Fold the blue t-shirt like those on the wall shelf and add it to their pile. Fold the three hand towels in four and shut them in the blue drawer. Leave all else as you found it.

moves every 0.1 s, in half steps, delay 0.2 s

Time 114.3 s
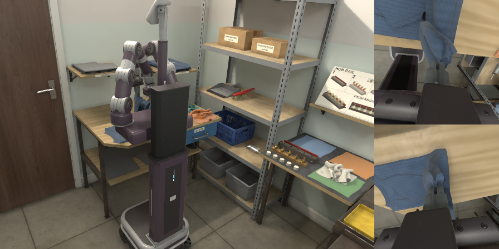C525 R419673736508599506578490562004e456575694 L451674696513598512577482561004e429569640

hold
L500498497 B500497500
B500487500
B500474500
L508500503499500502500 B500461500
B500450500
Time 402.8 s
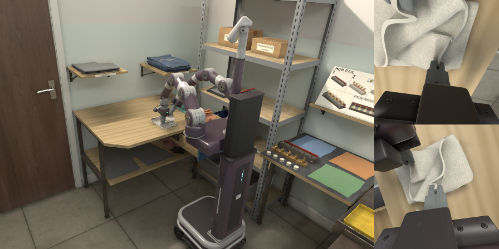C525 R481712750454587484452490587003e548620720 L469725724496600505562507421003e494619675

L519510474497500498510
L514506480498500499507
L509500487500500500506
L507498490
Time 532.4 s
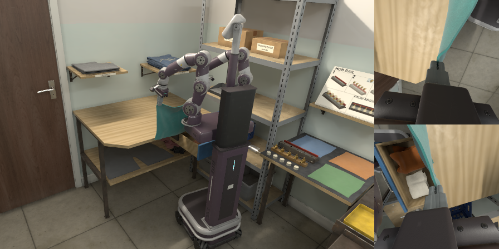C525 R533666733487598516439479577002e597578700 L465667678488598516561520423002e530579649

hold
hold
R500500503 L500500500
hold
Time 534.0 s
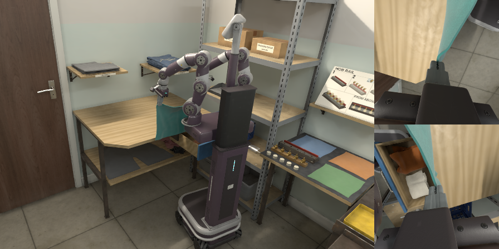C525 R533666733487598516439479577002e597578700 L464667678487598516561521424002e530579649

hold
hold
hold
hold
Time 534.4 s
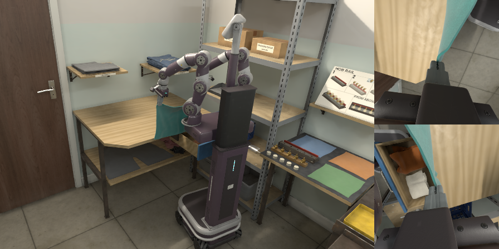C525 R533666733487598516439479577002e597578700 L464667678487598516561521424002e530579649

hold
hold
hold
hold
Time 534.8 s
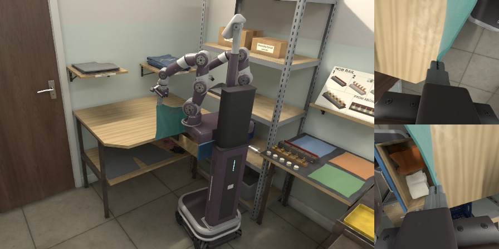C525 R533666733487598516439479577002e597578700 L464667678487598516561521424002e530579649

hold
hold
hold
R509498494 L506498492
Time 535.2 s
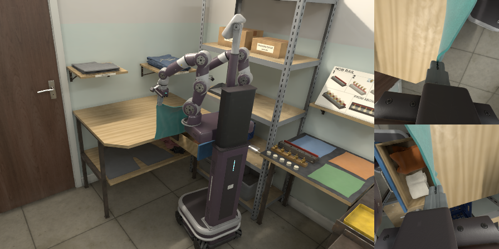C525 R533666733487598516439479577002e597578700 L464667678487598516561521424002e530579649

R517496487 L510496483
R524498480 L513496475499502502500
R528502478501500498500 L515502472
R523510485500500497500e512494494 L509512477498500499500
R515520493e496492502 L503520485e492496504
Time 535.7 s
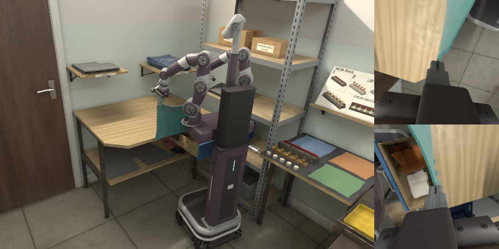C525 R536666730486598516439479577002e602578698 L466667675487598516560521423002e534579649

R505530503497500498500 L494528498497500498500
R496534512 L488532506
R489532519498500499500 L485532514497500500500
R488528521498500499500 L484530518
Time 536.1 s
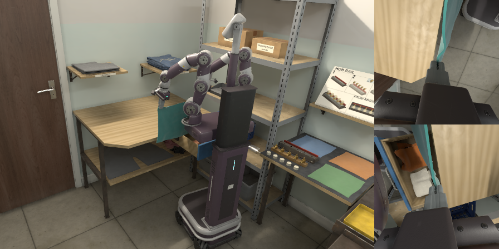C525 R539671729488598515439481577002e599577700 L467672672488598515561519423002e529578651

R489522519 L487522518498500499500
R492516514 L491514513
hold
R500500500500500500500 L500500503
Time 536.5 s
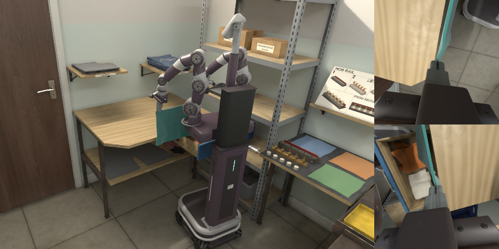C525 R536677733489598514439483577002e592578703 L464678676490599513561517422002e521578652

hold
R502498501
hold
hold
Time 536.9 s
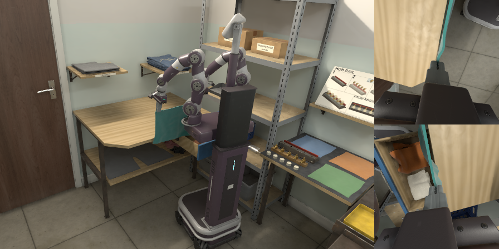C525 R536677733489599514439483577002e592579703 L463679676489598514561517422002e521578653

hold
hold
hold
hold
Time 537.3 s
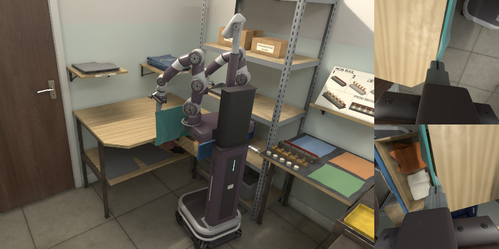C525 R536677734489599513439483577002e592579703 L463679676489598514561517422002e521578653

hold
hold
hold
hold
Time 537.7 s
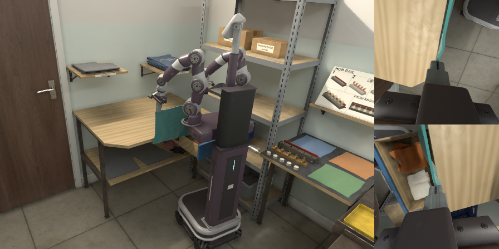C525 R536677734489599513439483577002e592579703 L463679676489598514561517422002e521578653

hold
hold
hold
hold
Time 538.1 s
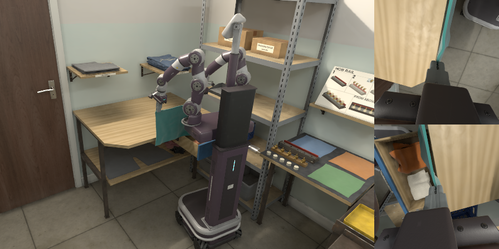C525 R536677734489599513439483577002e592579703 L463679676489598514561517422002e521578653

hold
hold
hold
hold
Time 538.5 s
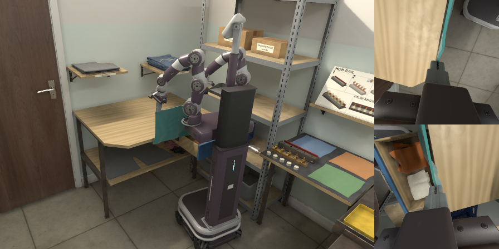C525 R536677734489599513439483577002e592579703 L463679676489598514561517422002e521578653

hold
hold
hold
hold
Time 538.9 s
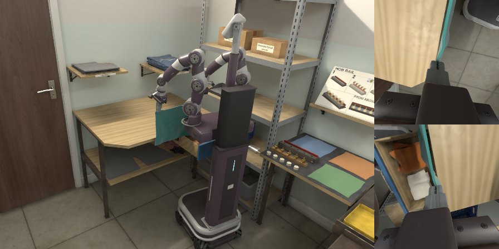C525 R536677734489599513439483577002e592579703 L463679676489598514561517422002e521578653

hold
hold
hold
hold
